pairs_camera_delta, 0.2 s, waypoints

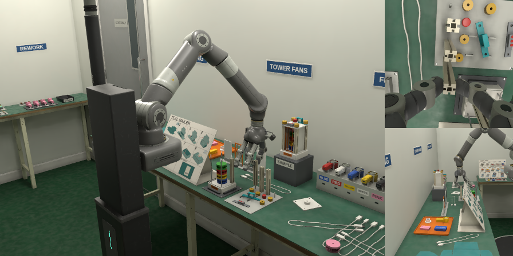R 303 157 1845, 1 96 27, -75 19 -63, 10, tips 0 -18 175, 30 106 171, 0 16 178, -30 101 173. Base. Camera 881, -4 -95 -31

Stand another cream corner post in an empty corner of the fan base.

position x=-7 y=-30 z=-11 rotation rx=+0.0 ry=-0.1 rz=+0.1 grip=-10 thumb thumb_x=+0 thumb_y=+11 thumb_z=-5 index index_x=+0 index_y=-5 index_z=+2 middle middle_x=+0 middle_y=-16 middle_z=-7 ring ring_x=+0 ring_y=-6 ring_z=+2 | base forward=+0 left=+0 turn_left=+0.0
